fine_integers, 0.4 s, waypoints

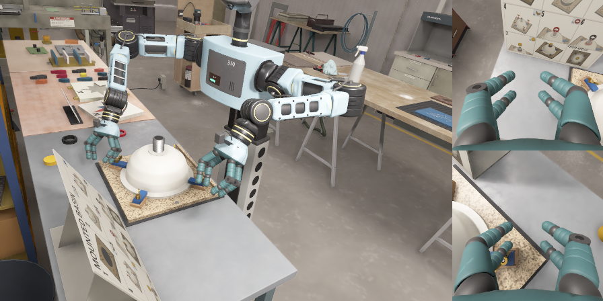R 590 -118 67, 49 30 -82, 51 -86 -1, 44, tips 19 -30 131, 19 30 131, -19 29 131, -19 -34 131. L 556 384 230, 61 -1 -79, -1 -100 0, 38, tips 18 27 131, 19 -27 131, -19 -27 131, -19 27 130. Base. Camera 1049 806 712, -68 -54 -50, -67 73 13
59037,-11815,6670,-27504,-7467,-8629,4391,1854,-3018,13089,1857,2994,13135,-1857,2929,13102,-1857,-3415,13131,55562,38393,23021,29665,-161,10188,3768,1821,2691,13064,1857,-2698,13080,-1857,-2711,13051,-1857,2672,13047,0,0,0

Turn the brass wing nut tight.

55166,-13764,6822,-27497,-7457,-8678,4425,1870,-3027,13078,1857,3027,13120,-1857,2980,13077,-1857,-2757,13137,55495,38320,23085,29661,-162,10198,3745,1839,2684,13044,1857,-2715,13079,-1857,-2686,13049,-1857,2661,13052,0,-11,-3
